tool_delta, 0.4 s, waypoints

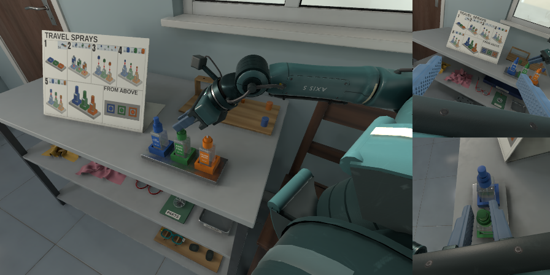R -63 294 407, -72 67 20, 28 0 96, 24. L -441 147 -56, 6 7 100, 100 -3 -6, 110. Base. Head -41 40. Camera 431, 0 64 77, 100 0 0

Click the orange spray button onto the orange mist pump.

R502502494500500500510 L500500500 B500500500
